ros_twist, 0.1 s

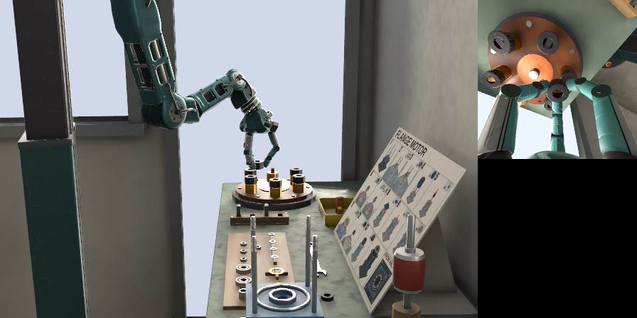R 432 193 115, 0 1 -100, -97 25 0, 29, tips 0 -23 151, 21 12 152, -18 11 151. Camera -9 -1375 505, 23 95 -23, 97 -24 -2

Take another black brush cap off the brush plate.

twist: {linear: {x: -0.136, y: -0.160, z: -0.055}, angular: {x: 0.00, y: 0.00, z: 0.00}}
gripper: {position: 0.014}
thumb: {thumb_x: 0.000, thumb_y: 0.000, thumb_z: 0.000}
index: {index_x: 0.000, index_y: 0.000, index_z: 0.000}
middle: {middle_x: 0.000, middle_y: 0.000, middle_z: 0.000}
